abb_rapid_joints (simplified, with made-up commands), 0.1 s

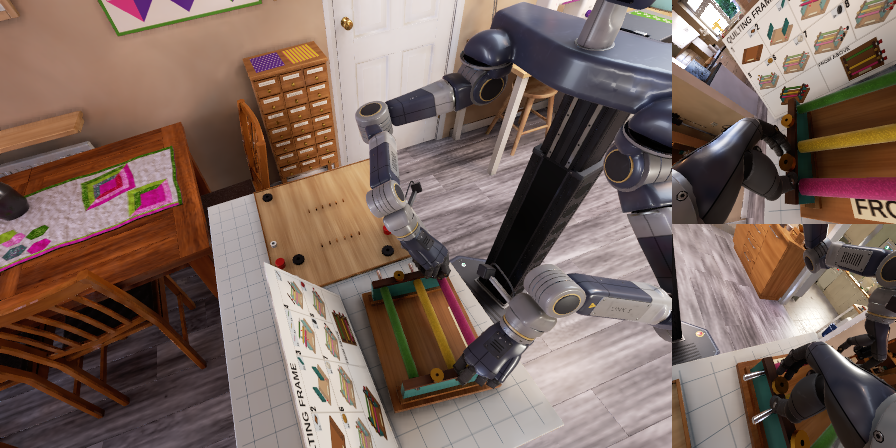R joints 15 78 -86 72 110 -72 -64, 442 56 980, 0 0 -100, -44 90 0, 31, tips 15 24 124, 24 70 125, 6 70 125, -10 40 66, -22 39 59. L joints 66 57 -76 105 39 -79 34, 516 288 980, 0 0 -100, -99 -10 0, 32, tips 14 -24 124, 24 -71 125, 6 -70 125, -10 -40 66, -22 -39 60. Torso joints 628. Base. Camera 805 379 1715, -25 -60 -76, -87 49 -10
T_ROB_R: MoveAbsJ [14.6,77.8,-85.9,72.4,109.9,-72.1,-64.2], v10, fine, tool0;
T_ROB_R: g_MoveTo 31.5;
T_ROB_R: Set_thumb [15.2,23.7,124.5];
T_ROB_R: Set_index [24.1,70.0,125.2];
T_ROB_R: Set_middle [6.2,70.4,125.4];
T_ROB_R: Set_ring [-9.9,40.3,65.9];
T_ROB_R: Set_little [-21.7,39.2,59.3];
T_ROB_L: MoveAbsJ [65.6,56.6,-76.1,104.7,38.5,-78.7,33.8], v10, fine, tool0;
T_ROB_L: g_MoveTo 31.8;
T_ROB_L: Set_thumb [14.5,-23.6,123.8];
T_ROB_L: Set_index [23.7,-70.6,125.0];
T_ROB_L: Set_middle [6.0,-70.3,125.0];
T_ROB_L: Set_ring [-9.8,-40.2,66.2];
T_ROB_L: Set_little [-21.6,-38.7,59.8];
Set_torso [627.9];
Set_base [0.0,0.0,0.0];

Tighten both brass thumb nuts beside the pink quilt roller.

T_ROB_R: MoveAbsJ [5.1,78.5,-83.2,58.6,113.4,-88.3,-87.9], v600, fine, tool0;
T_ROB_R: g_MoveTo 27.1;
T_ROB_R: Set_thumb [15.2,27.2,124.5];
T_ROB_R: Set_index [24.1,67.5,125.2];
T_ROB_R: Set_middle [6.2,66.8,125.4];
T_ROB_R: Set_ring [-10.0,40.2,65.6];
T_ROB_R: Set_little [-21.5,39.2,59.4];
T_ROB_L: MoveAbsJ [56.7,55.3,-74.7,104.5,24.1,-93.6,59.4], v400, fine, tool0;
T_ROB_L: g_MoveTo 30.1;
T_ROB_L: Set_thumb [15.0,-25.5,123.9];
T_ROB_L: Set_index [23.7,-68.6,125.0];
T_ROB_L: Set_middle [6.0,-67.8,125.0];
T_ROB_L: Set_ring [-9.9,-40.2,65.9];
T_ROB_L: Set_little [-21.2,-39.2,59.5];
Set_base [-0.1,-0.1,0.0];
